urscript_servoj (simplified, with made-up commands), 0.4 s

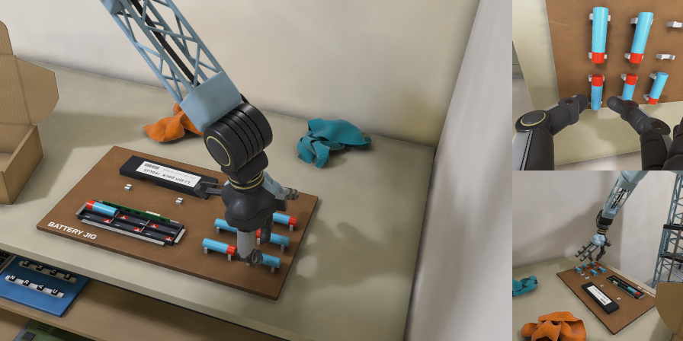R joints -3 103 -45 101 -46 -48 63, 492 -373 73, 17 -14 -97, 98 -11 19, 27, tips 0 -26 176, 30 124 157, 0 24 178, -30 124 157. Torso joints 932. Camera -275 -498 839, 78 14 -61, 21 -98 4
servoj([-0.0551, 1.7933, -0.7813, 1.7607, -0.8080, -0.8367, 1.1028])
rq_move(210)
set_thumb([0.000, -0.026, 0.176])
set_index([0.030, 0.124, 0.157])
set_middle([0.000, 0.024, 0.178])
set_ring([-0.030, 0.124, 0.157])
set_torso([0.932])

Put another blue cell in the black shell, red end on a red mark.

servoj([-0.0562, 1.7977, -0.7797, 1.7575, -0.8004, -0.8326, 1.1004])
set_index([0.030, 0.125, 0.157])
set_ring([-0.030, 0.125, 0.156])
